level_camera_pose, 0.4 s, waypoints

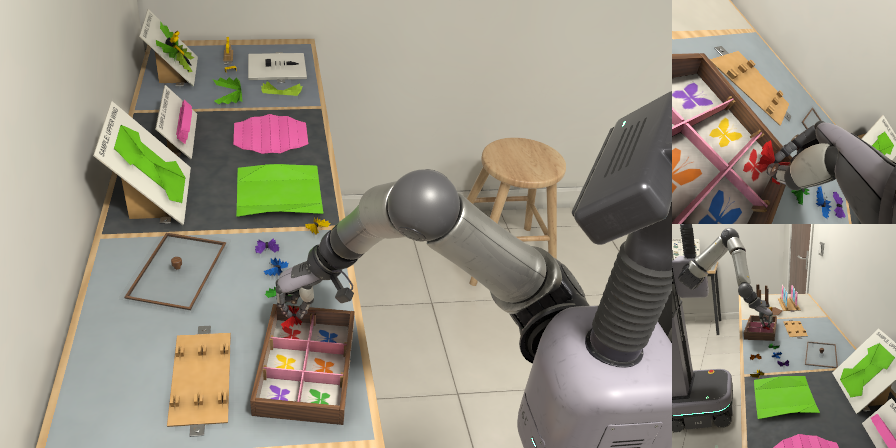R -50 915 887, 1 100 0, -100 1 9, 0, tips 13 31 104, 13 50 105, 5 36 60, -8 34 54. Base. Camera 982, 2 62 78, 100 -3 0
R487729472501600500400501509000t500500500i500500500m500500500r500500500 B500500500

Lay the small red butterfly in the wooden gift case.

R487738471500600500401500512000t500501500i500499499m500500501r500500501
